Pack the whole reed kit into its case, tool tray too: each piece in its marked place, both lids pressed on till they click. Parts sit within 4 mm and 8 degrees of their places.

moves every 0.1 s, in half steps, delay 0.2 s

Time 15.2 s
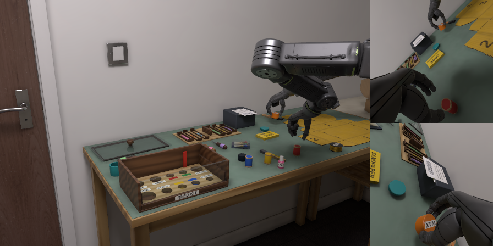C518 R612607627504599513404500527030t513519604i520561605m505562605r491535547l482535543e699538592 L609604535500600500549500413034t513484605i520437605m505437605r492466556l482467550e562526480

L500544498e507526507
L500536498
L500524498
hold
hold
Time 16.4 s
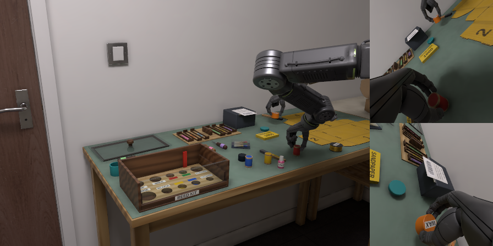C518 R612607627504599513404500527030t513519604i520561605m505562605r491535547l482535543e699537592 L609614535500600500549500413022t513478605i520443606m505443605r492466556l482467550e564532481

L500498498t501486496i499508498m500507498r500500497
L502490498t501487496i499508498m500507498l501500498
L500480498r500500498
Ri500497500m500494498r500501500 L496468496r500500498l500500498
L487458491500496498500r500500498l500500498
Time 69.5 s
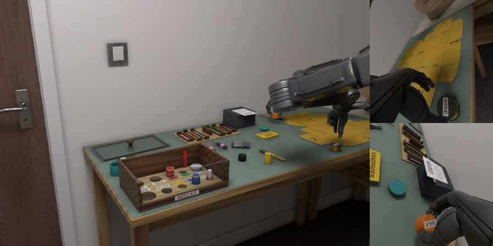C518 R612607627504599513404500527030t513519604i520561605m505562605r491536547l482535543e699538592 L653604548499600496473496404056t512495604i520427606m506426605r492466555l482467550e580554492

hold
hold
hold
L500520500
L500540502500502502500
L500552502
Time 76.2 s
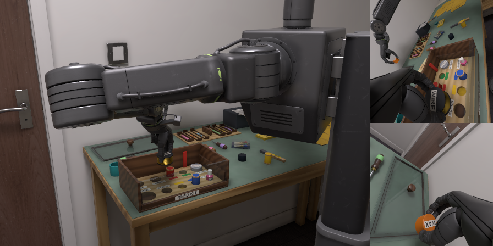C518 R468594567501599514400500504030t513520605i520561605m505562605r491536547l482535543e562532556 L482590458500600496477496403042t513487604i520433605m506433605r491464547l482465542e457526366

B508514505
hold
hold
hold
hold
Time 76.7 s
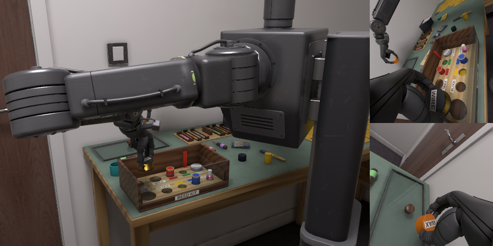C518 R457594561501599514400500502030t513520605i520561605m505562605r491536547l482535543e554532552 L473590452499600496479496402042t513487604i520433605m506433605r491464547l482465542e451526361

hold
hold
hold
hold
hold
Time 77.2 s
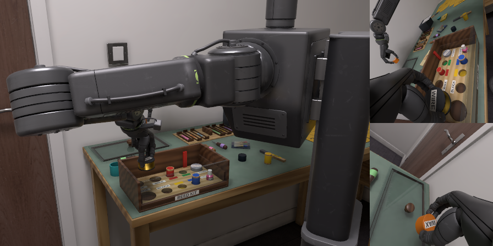C518 R457594561500599514400500502030t513520605i520561605m505562605r491536547l482535543e553532552 L474590452499600496479496402042t513487604i520433605m506433605r491464547l482465542e451526361

L502516502500502500500
L502536502500506500500
L502558502t500484497
L502570500
L502578500
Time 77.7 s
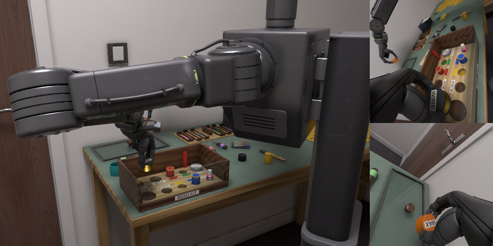C518 R458594561500599514400500502030t513520605i520561605m505562605r491536547l482535543e553532552 L474593453499600496477496403042t513487604i520433605m506433605r491464547l482465542e451528363

L502576498
L502566498
L502550498
L502530498
hold
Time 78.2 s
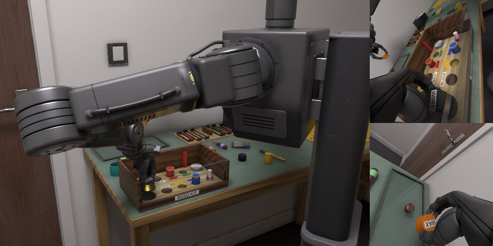C518 R458594561500599514400500502030t513520605i520561605m505562605r491536547l482535543e553532552 L474609453499600496476496403042t512487604i520433605m506433605r491464547l482465542e451536366

hold
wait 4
L504498500
hold
hold
hold
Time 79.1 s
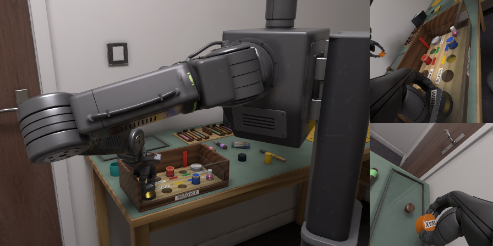C518 R458594561500599514400500502030t513520605i520561605m505562605r491536547l482535543e553532552 L474612453499600496476496403042t512487604i520433605m506433605r491464547l482465542e451537366

L500500498
L500504498
L500508498
L502514498
L502516498
L502516498
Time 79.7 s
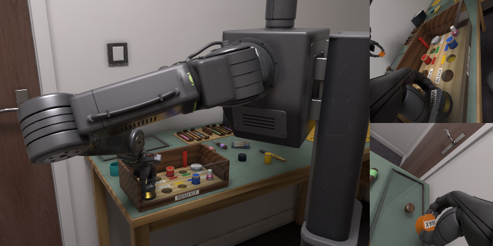C518 R458594561500599514400500502030t513520605i520561605m505562605r491536547l482535543e553532552 L474613453499600496476496403042t512487604i520433605m506433605r491464547l482465542e451538366

L500512498
hold
hold
hold
Lt501492499i500503500m500505499
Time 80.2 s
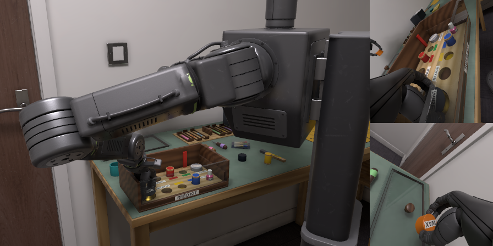C518 R458594561500599514400500502030t513520605i520561605m505562605r491536547l482535543e553532552 L474615453499600496476496403041t512487604i520433605m506433605r491464547l482465542e452539366

Lt500501500i500501500m500501500
L502498498i500499500m500499500
Lt499501500i500498500m500498500
Lt499501500i500497500m500497500
Lt499503500i500497500m500497500
Lt500504500i500497500m500496500
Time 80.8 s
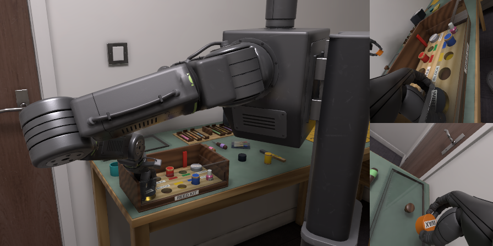C518 R458594561500599514400500502030t513520605i520561605m505562605r491536547l482535543e553532552 L474615453499600496476496403045t512489604i520431605m506431605r491464547l482465542e452539366

Lt500505500i500499500m500498500
hold
hold
R505498484500494500500 Lt499503499
R511496461500484500500 L502500498
R520494427500468500500
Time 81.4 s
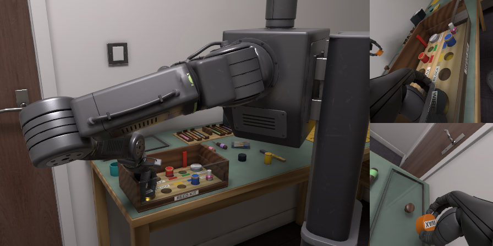C518 R458594561500599514400500501030t513520605i520561605m505562605r491536547l482535543e554532552 L474615453499600496476496403052t513493605i520429605m506428605r491464547l482465542e452539366

R527490398500454500500 L502500498t498502500
R532490376500444500500t501511497i499496500 L500498498
R535488366500440500500t501512497i499495500m500493499 L500492498
R535488365498440500500t501514496i499494499m500492498 L500480498t499500500e496484504
R535488365498440500500e498496500 L502462498
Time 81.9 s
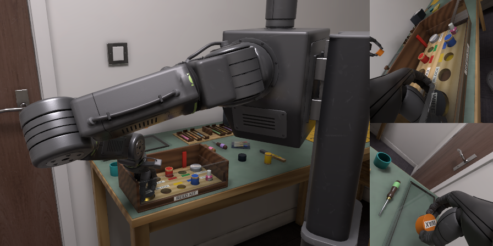C518 R462592544496599514403500474030t513520604i520561605m505563605r491536547l482535543e558532553 L474615453499600496476496403054t512495604i520429605m506428605r491464547l482465542e452539366

R535490365498438500500e486496497 L502434498t499499500
R535490365498438500500 L502402500t500499500r500500501l500500501
R536490363498438500500 L492388503t501499500r500502503l500501503
R536488363498438500500 L471392508498502500500i500499500r500502506l500502505
R535490365500438500500 L443422515r500501503l500501503
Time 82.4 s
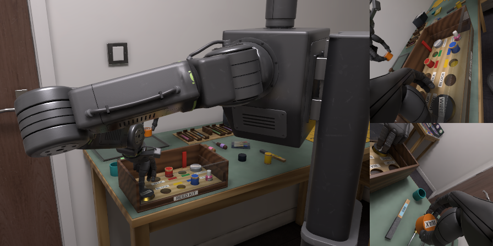C518 R469590515491599511424500435029t513520604i520561605m505563605r491536547l482535543e557532553 L474603453499600496476496403053t511494604i520429605m506428605r491464547l482465543e451531364

R535496365500438498500 L410460525498504500500r500500502
R533502372500442498500 L395494529500504500500t501500500r500500502l501500501
R530510384498448498500e440510473 L395516529502506500500
R523510414498460500500e456510478 L422520522
R516506449 L455514512r500500502l500500501
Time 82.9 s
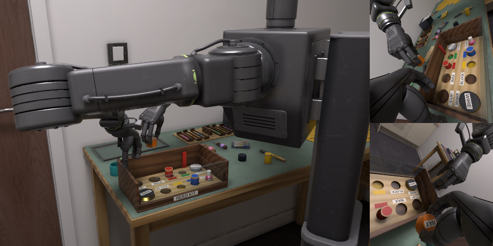C518 R476590487487599507459501409029t513520604i520561605m505563605r491536547l482535543e546534549 L458591457499600495474495404053t512494604i520428605m506428605r492466553l482467547e449526367

Rt500511497i500495499m500493498 Ll500500501
Rt500509498i500497500m500494499 Ll500500501
Ll500500501
Ll500500501
R500502500500498500500i499496499
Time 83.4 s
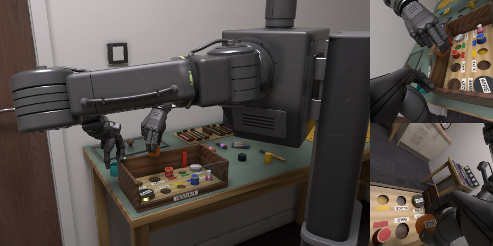C518 R478591479486599504472500404030t513520604i520561606m505563605r491536547l482535543e543535548 L450594459499600496472496404053t513494604i520428605m506428605r492466555l482467549e449527369

R498510498500490500500 Lr500501501
R498524496500484500500
R498546496500486500500
R500564498
R502576498
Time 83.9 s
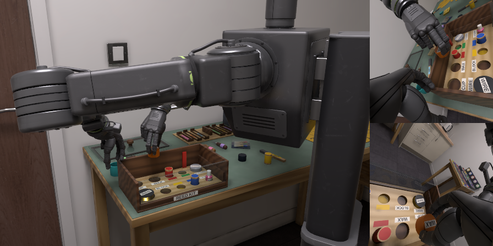C518 R477593478487599503477500403030t513520604i520561605m505563605r491536547l482535543e542537546 L450594459499600496473496404053t513494604i520428605m506428605r492466556l482467549e449527369

R504578500
R504568500t501511497m500493498
R504552500t501512497i499495499m500492498e495522490
R502530500t501514496i499494499m500491497
Rt500509498i499496499m500493498
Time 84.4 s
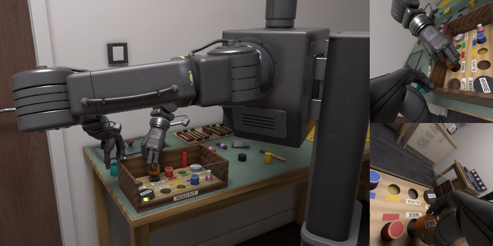C518 R477609478487599503479500402030t513520604i520561605m505563605r491536547l482535543e542545544 L450594459499600496473496404053t513494604i520428605m506428605r492467556l482467549e449527369

hold
hold
R504500498m500494498
R504502498
R504508498
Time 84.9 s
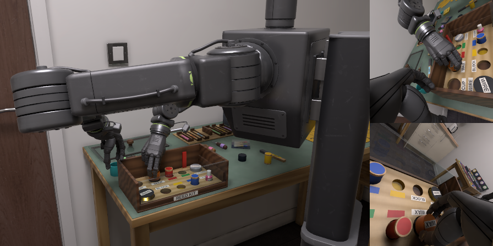C518 R477611478486599503479500402030t513519604i519561605m505562605r491536547l482535543e541545543 L450594459499600496473496404053t513494604i520428605m506428605r492467556l482467549e449527369

R502514498
R502518498
R502518500
R502512500
hold
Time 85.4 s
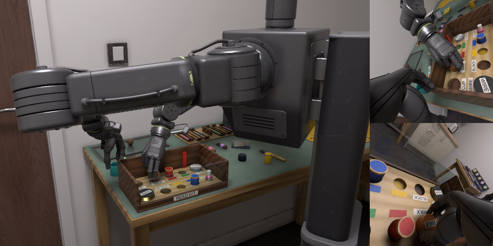C518 R477614478486599503479500402030t513519604i519561605m505562605r491536547l482535543e541547543 L450594459499600496473496404053t513494604i520428605m506428605r492467556l482467549e449527369

hold
Rt500508499i500498500m500495499
Rt500503500i500499500m500498500
Rt500499500i500501500m500501500
Ri500502500m500501500
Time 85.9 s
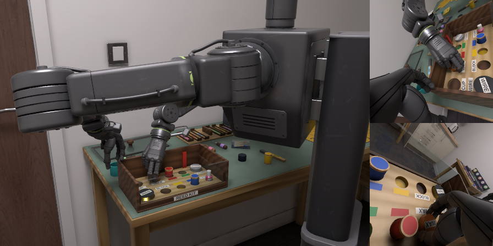C518 R477615478486599503479500402030t513519604i520561605m505562605r491536547l482535543e541547543 L450594459499600496473496404053t513494604i520428605m506428605r492467556l482467549e449527369

Rt500499500i500503500m500502500
Rt500498500i500503500m500503500
Rt500496500i500505500m500504500
Rt500497500i500506501m500502500
hold
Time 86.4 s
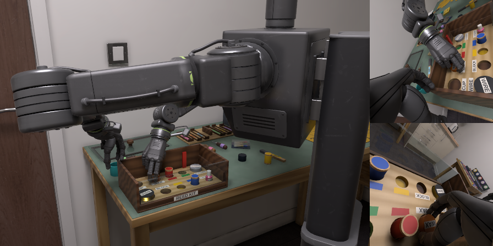C518 R477615478486599503479500402038t513515604i519564605m505567605r491536547l482535543e541547543 L450594459499600496473496404053t513494604i520428605m506428605r492467556l482467549e449527369

Ri500505501
Ri500504500
hold
hold
hold
hold
